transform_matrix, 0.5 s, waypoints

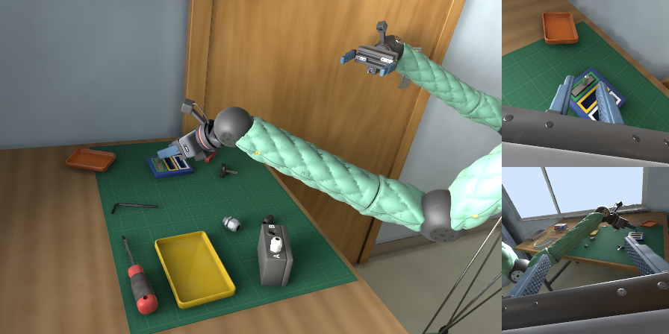R 634 -123 1049, 9 99 -7, 100 -9 -1, 110. L 925 353 848, 81 6 -59, 7 -100 0, 34. Camera 339 1066 1372, 38 -77 -51, -85 -51 13
right matrix: 0.011 0.996 0.086 0.634 0.069 -0.086 0.994 -0.123 0.998 -0.005 -0.070 1.049; gripper: 0.110
left matrix: 0.584 0.071 0.808 0.925 0.040 -0.997 0.059 0.353 0.810 -0.002 -0.586 0.848; gripper: 0.034

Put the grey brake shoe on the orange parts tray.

right matrix: 0.010 0.996 0.086 0.634 0.070 -0.086 0.994 -0.123 0.997 -0.004 -0.071 1.049
left matrix: 0.585 0.079 0.807 0.958 0.044 -0.997 0.066 0.353 0.810 -0.003 -0.587 0.821
